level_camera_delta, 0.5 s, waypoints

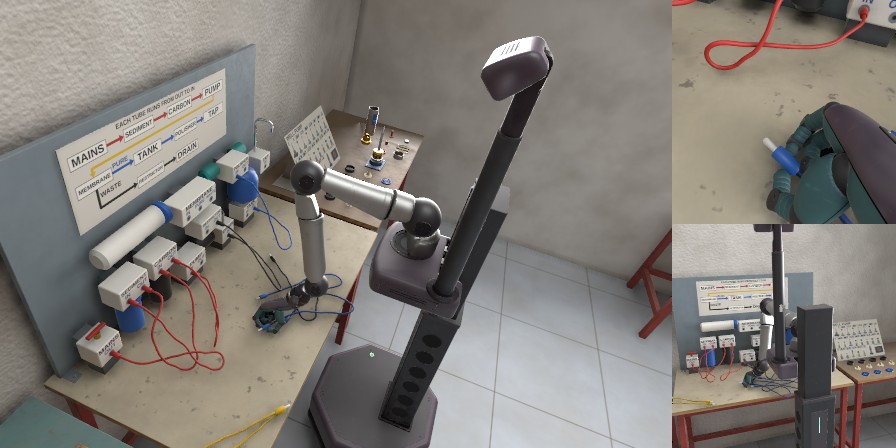R -65 1166 880, -17 88 -45, -93 1 38, 2, tips 18 34 106, 18 58 107, 7 44 68, -10 41 61, -21 40 55. Base. Camera 1161, 9 62 78, 99 -14 0

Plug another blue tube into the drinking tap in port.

R500505500500499500499t500500500i500500501m500500503r500500502l500500501 B500500500
